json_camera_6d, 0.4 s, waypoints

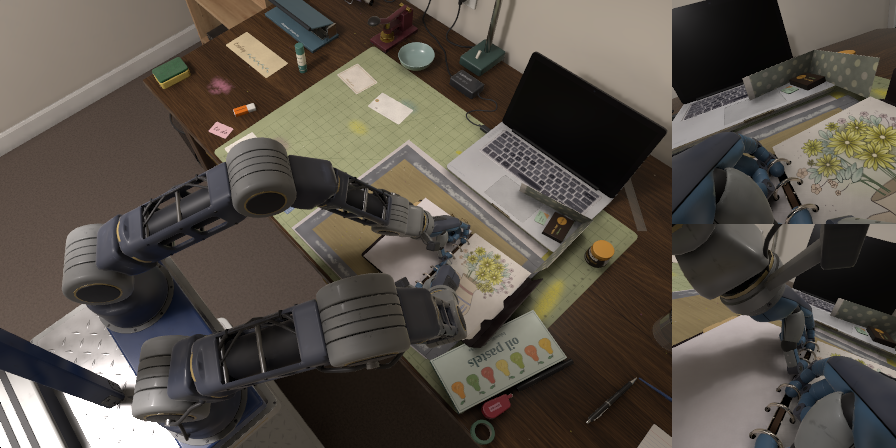R 199 118 1076, -30 9 95, 72 -63 29, 26, tips 14 14 91, 13 67 92, 5 37 62, -9 33 55. L 275 59 1106, 44 74 51, -72 63 -30, 22, tips 14 -14 90, 14 -62 91, 5 -37 62, -9 -34 55. Camera 1764, -7 -50 -86
{"right": {"position": [0.199, 0.118, 1.076], "rotation": [-0.627, -0.769, -0.125, 0.718, -0.633, 0.289], "gripper": 0.026, "thumb": [0.014, 0.014, 0.091], "index": [0.013, 0.067, 0.092], "middle": [0.005, 0.037, 0.062], "ring": [-0.009, 0.033, 0.055]}, "left": {"position": [0.275, 0.059, 1.106], "rotation": [0.537, 0.233, -0.811, -0.719, 0.629, -0.296], "gripper": 0.022, "thumb": [0.014, -0.014, 0.090], "index": [0.014, -0.062, 0.091], "middle": [0.005, -0.037, 0.062], "ring": [-0.009, -0.034, 0.055]}}

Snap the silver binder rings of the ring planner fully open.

{"right": {"position": [0.198, 0.119, 1.080], "rotation": [-0.616, -0.774, -0.147, 0.718, -0.629, 0.297], "gripper": 0.000, "thumb": [0.016, 0.039, 0.082], "index": [0.017, 0.041, 0.082], "middle": [0.005, 0.037, 0.058], "ring": [-0.008, 0.034, 0.051]}, "left": {"position": [0.276, 0.060, 1.108], "rotation": [0.530, 0.221, -0.819, -0.720, 0.626, -0.298], "gripper": 0.000, "thumb": [0.016, -0.038, 0.084], "index": [0.018, -0.038, 0.082], "middle": [0.006, -0.037, 0.058], "ring": [-0.009, -0.034, 0.051]}}
